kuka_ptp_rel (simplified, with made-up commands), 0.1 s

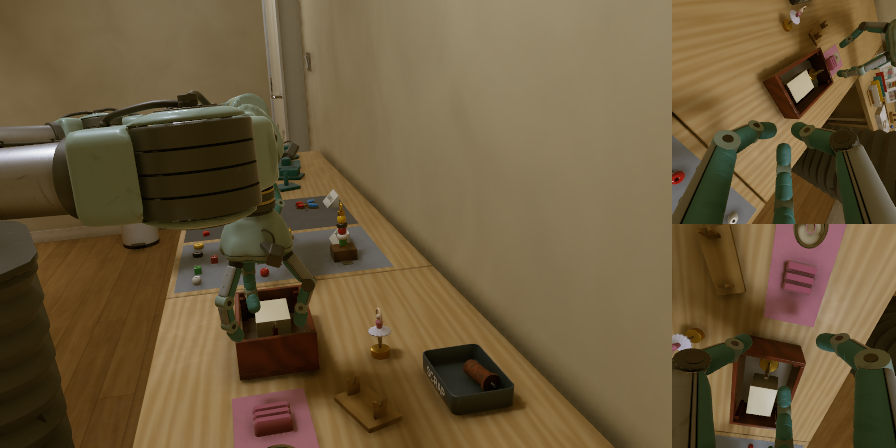R joints 95 44 -97 111 -120 102 73, 468 -206 109, 0 0 -100, -79 61 0, 82, tips 0 -49 147, 43 24 147, -42 25 146. L joints 82 24 -73 54 -97 109 -115, 593 86 158, -23 -63 -74, -25 -70 67, 20, tips 0 18 147, 16 -9 146, -16 -9 147. Torso joints 326. Camera 186 -919 453, 47 84 -28, 86 -51 -6

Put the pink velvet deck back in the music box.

R: PTP_REL {A1 -0.32, A2 3.27, A3 -0.10, A4 1.35, A5 -0.52, A6 -0.20, A7 0.61}
R: GRIP(82.1)
L: GRIP(20.6)
